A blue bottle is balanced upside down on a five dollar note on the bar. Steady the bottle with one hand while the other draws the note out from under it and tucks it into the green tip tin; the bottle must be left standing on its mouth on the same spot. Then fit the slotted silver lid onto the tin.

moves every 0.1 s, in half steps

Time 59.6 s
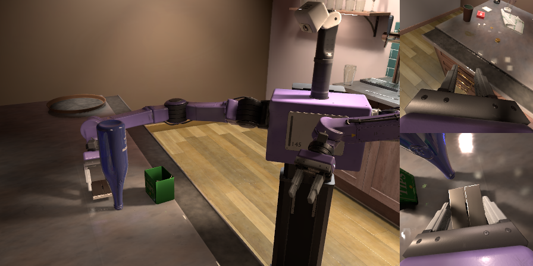C521 R419657523521581445406500465074e479611595 L566623451451557434420500560040e674578473

R571446586499492502500
R584442600500490500500e555546607
R592434599502490501500e560532603
R596418569502490501500
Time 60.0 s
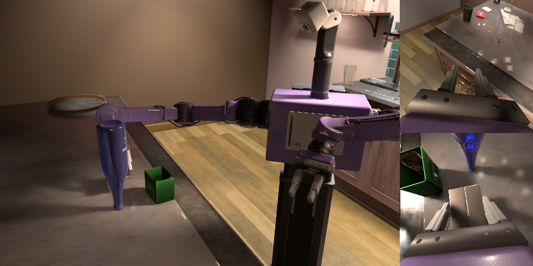C521 R430649535522581445408499461074e487618610 L566623451451557434420500560040e674578473

R599406533503490500500
R605414486501488498500
R613434450
R619462427500490497500
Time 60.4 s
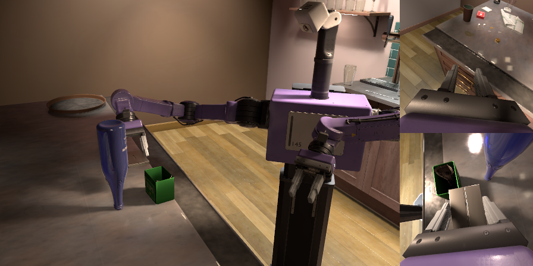C521 R447635535525581447410499456074e492620617 L566623451451557434420500560040e674578473

R620484416500490497500
R611498419
R598502427500492497500
R576504443
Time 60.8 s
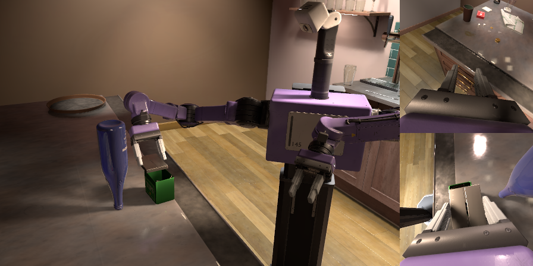C521 R464634523527581449412500453074e492622616 L566623451451557434420500560040e674578473

R553504459
R530502477
hold
hold
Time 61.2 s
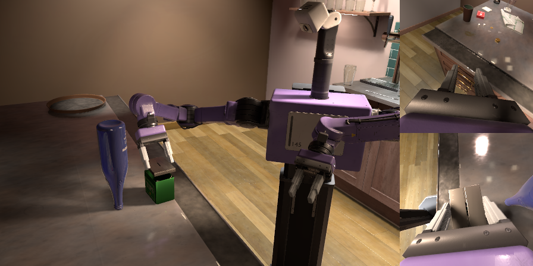C521 R469635520528581449412500452074e491623615 L566623451451557434420500560040e674578473

hold
hold
R503502500500500503500
R504504498500500507500
R507508497501500513500
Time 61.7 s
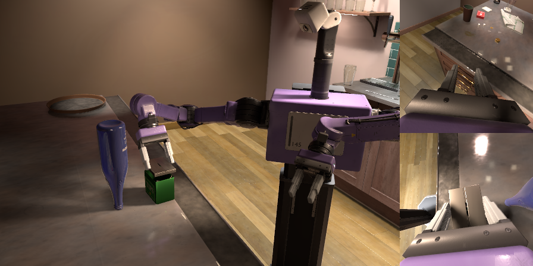C521 R469635519527581449412499452074e491623615 L566623451451557434420500560040e674578473

R510512497500500517500
R512516496502500518500
R511520495502500518500
R508520499
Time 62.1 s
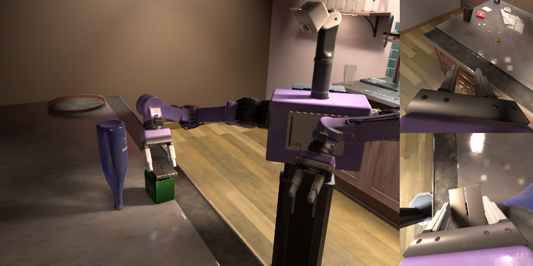C521 R470637519520584449413492452074e492624617 L566623451451557434420500560040e675578473

R504520498
R499514502
R494508501
R490502503
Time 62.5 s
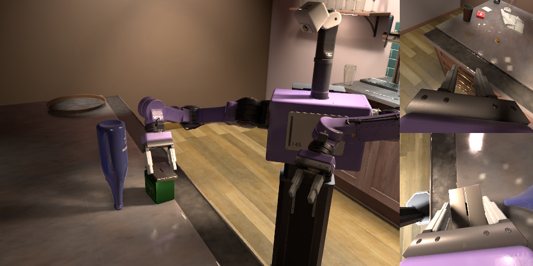C521 R470640519518585450413490452074e493625617 L566623451451557434420500560040e674578473

R488500504
R488498504
R488500504
R492500501500500497500
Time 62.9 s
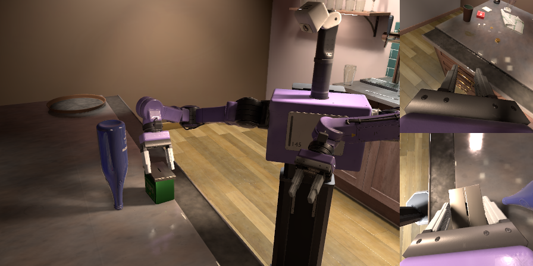C521 R468640519518585450413490452074e493624617 L566623451451557434420500560040e674578473

R494502501499500494500
R497506500499500487500
R497508500499500484500
R497510500498500482500
